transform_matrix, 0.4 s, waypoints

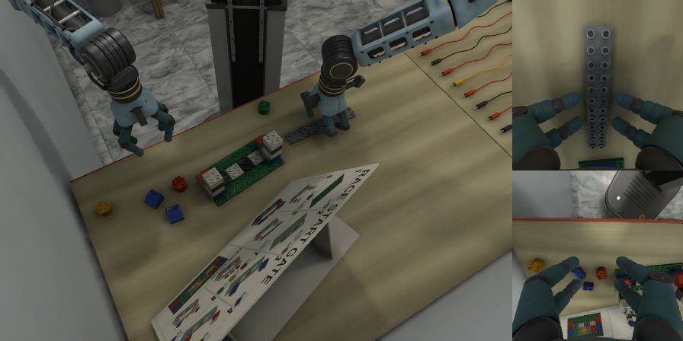R 354 -182 109, 9 10 -99, -55 83 3, 50, tips 19 -33 131, 19 33 131, -19 32 130, -19 -33 131. L 226 203 13, -1 0 -100, 87 49 0, 37, tips 19 26 111, 19 -27 111, -19 -26 112, -19 26 111. Base. Camera 795 61 792, -48 -2 -88, -4 100 0
right matrix: -0.827 -0.554 0.094 0.354 -0.546 0.832 0.097 -0.182 -0.132 0.029 -0.991 0.109; gripper: 0.050; thumb: 0.019 -0.033 0.131; index: 0.019 0.033 0.131; middle: -0.019 0.032 0.130; ring: -0.019 -0.033 0.131
left matrix: -0.492 0.871 -0.005 0.226 0.871 0.492 -0.001 0.203 0.002 -0.005 -1.000 0.013; gripper: 0.037; thumb: 0.019 0.026 0.111; index: 0.019 -0.027 0.111; middle: -0.019 -0.026 0.112; ring: -0.019 0.026 0.111
base: 0.000 0.000 0.000

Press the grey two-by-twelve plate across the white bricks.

right matrix: -0.827 -0.554 0.094 0.353 -0.546 0.832 0.097 -0.183 -0.132 0.029 -0.991 0.109; gripper: 0.051; middle: -0.019 0.031 0.131
left matrix: -0.498 0.867 -0.004 0.226 0.867 0.498 -0.005 0.202 -0.002 -0.006 -1.000 0.011; thumb: 0.019 0.027 0.111; middle: -0.019 -0.027 0.112; ring: -0.019 0.027 0.112
